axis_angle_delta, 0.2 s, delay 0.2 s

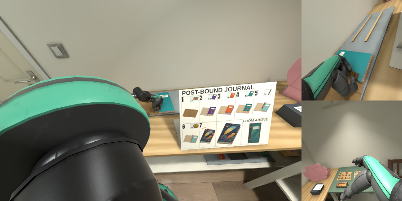R 380 -427 568, 67 43 -60, 67 -71 24, 96, tips 15 -12 123, 21 106 124, 4 106 125, -13 107 122, -28 104 102. L 367 483 31, 12 -11 -99, -93 -37 -7, 9, tips 18 -29 106, 18 -64 108, 7 -43 74, -10 -40 66, -22 -40 58. Base. Head 58 38. Camera 88 73 532, 36 67 -65, 84 -53 -8

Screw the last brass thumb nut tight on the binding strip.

right position: 0.0 0.0 0.0
left position: 0.0 -0.1 -0.1; rotation: 0.01 0.01 1.00 51.2; gripper: 1.0; thumb: 0.0 0.0 0.0; index: 0.0 0.0 0.0; middle: 0.0 0.0 0.0; ring: 0.0 0.0 0.0; little: 0.0 0.0 0.0
base: 0.0 0.0 0.0
head: -0.1 -0.1
